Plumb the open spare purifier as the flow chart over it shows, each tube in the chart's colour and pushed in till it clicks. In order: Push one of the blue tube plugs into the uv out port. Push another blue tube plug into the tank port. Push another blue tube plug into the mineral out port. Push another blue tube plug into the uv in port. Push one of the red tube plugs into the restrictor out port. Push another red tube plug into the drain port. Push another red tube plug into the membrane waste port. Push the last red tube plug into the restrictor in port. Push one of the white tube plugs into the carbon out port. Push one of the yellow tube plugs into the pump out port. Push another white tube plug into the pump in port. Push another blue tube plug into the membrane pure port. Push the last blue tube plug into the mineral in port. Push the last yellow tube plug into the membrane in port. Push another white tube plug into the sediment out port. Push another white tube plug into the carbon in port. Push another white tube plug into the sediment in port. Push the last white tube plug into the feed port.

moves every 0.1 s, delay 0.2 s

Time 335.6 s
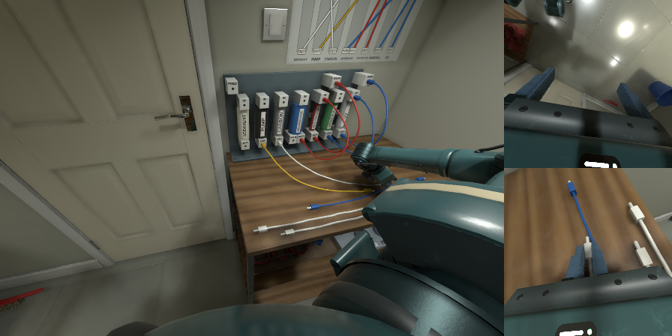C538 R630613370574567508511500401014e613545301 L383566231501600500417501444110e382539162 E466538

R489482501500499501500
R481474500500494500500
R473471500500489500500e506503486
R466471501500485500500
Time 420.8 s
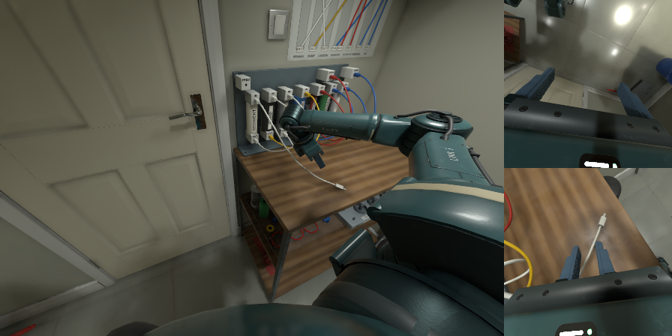C538 R562593372561579505509500400027e590542327 L383565231501600500417501444110e382539162 E466538

R514516490500514502500
R512515492500510501500
R511513494500506500500
R506508497
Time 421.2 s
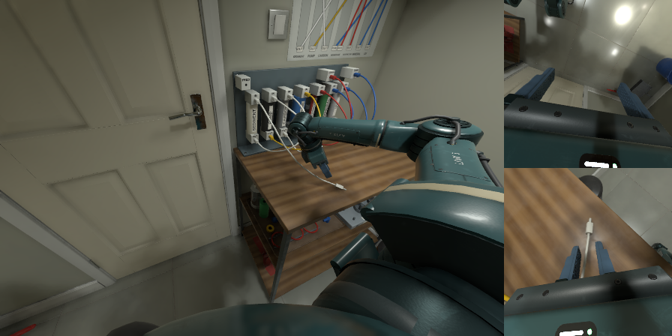C538 R569600367558581492486500401027e594543325 L383565231501600500417501444110e382539162 E466538

R502503499
hold
R500500500
R502501500
R509505499
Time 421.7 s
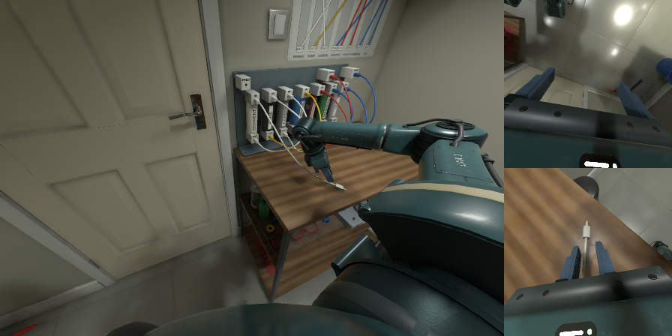C538 R571603366558581490482500402027e595544324 L383565231501600500417501444110e382539162 E466538

R517511498
R521517497
R521520497499500499500
R515518498
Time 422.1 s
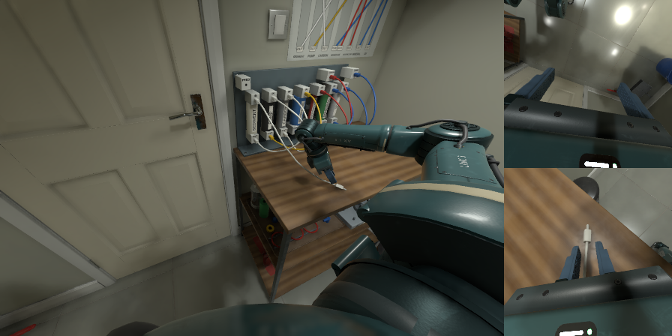C538 R576606365558581490482500402027e598545321 L383565231501600500417501444110e382539162 E466538

R508514499
R503508499
hold
R500500500
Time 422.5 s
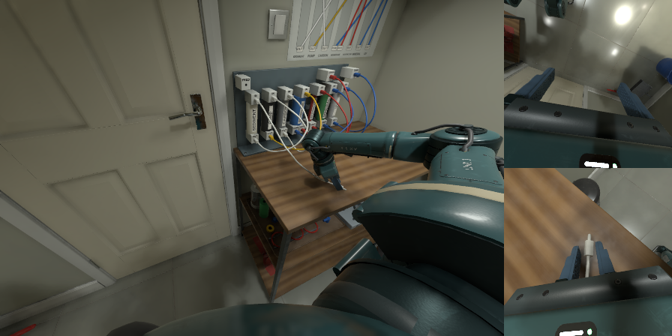C538 R581613365559580489482499402027e599545320 L383565231501600500417501444110e382539162 E466538

R500500500501500500473
hold
R500500500500500500500
hold
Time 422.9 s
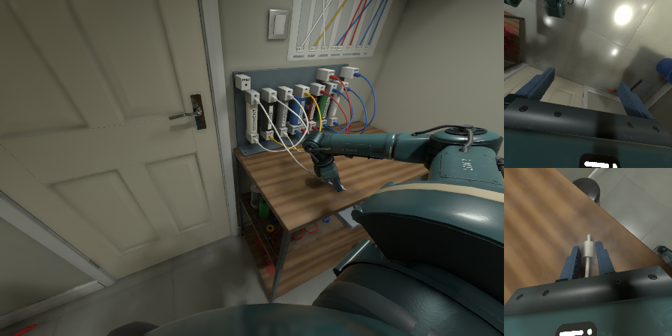C538 R581614364559580490483500402020e599545319 L383565231501600500417501444110e382539162 E466538

hold
hold
hold
hold
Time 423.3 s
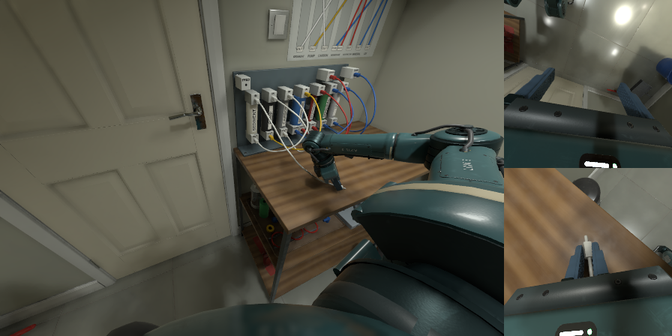C538 R581614364559580490482500402015e599545320 L383565231501600500417501444110e382539162 E466538

hold
R496490502500499500500
R491479504500498500500
R485474506500493499500
R482473508500487498500
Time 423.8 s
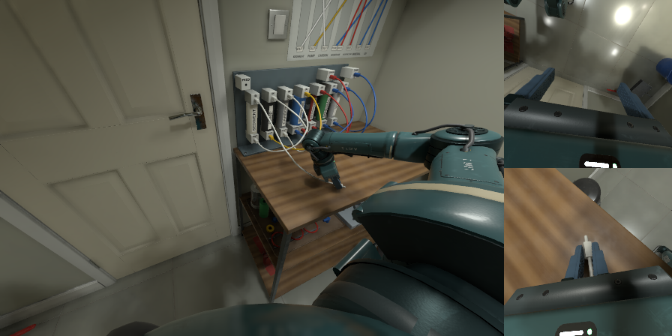C538 R580609365559581491484500401015e599545320 L383565231501600500417501444110e382539162 E466538

R479472510500483498500
R479474510500482498500
R478475511500481498500e493494508
R477476511500481498500e493493507
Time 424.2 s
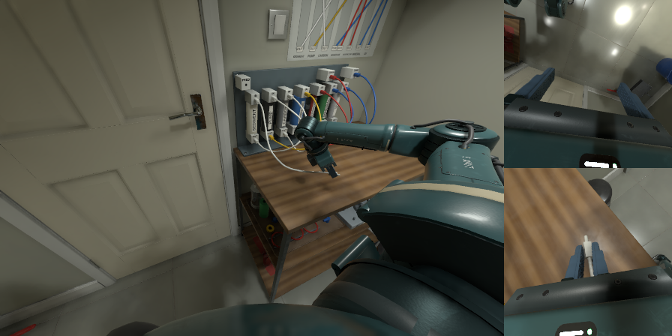C538 R571598369561579504507500400015e597544322 L383565231501600500417501444110e382539162 E466538

R476476511500481498500e492494506
R476477511500481498500e492496506
R476476512501481498500e493494505
R476476512501481498500
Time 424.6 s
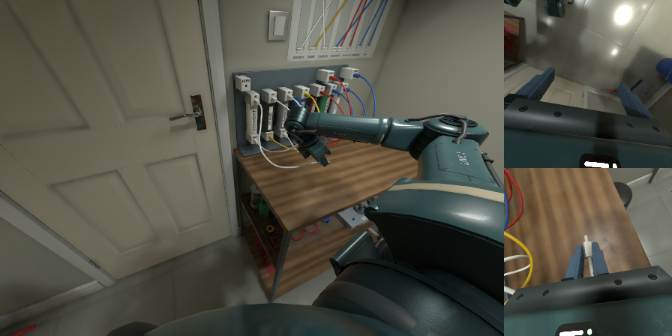C538 R561588374560577521534500406015e593542325 L383566231501600500417501444110e382539161 E466538

R476477512501481498500
R476478512502481498500
R476478512502481499500
R475478512501481499500
